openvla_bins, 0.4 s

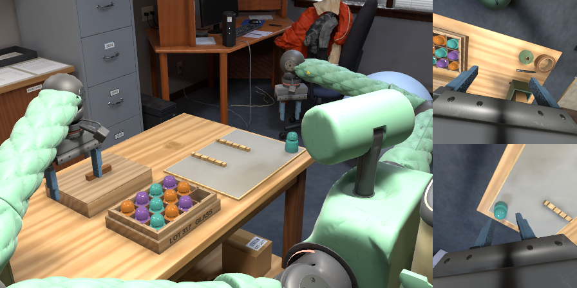R 274 -104 1867, 2 90 43, -99 7 -11, 46. L -311 86 1115, 2 90 43, -58 36 -73, 110. Base. Camera 883, -2 -90 -43

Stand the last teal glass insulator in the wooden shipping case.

141 150 154 128 126 128 131 128 128 128 128 128 128 255 128 128 128
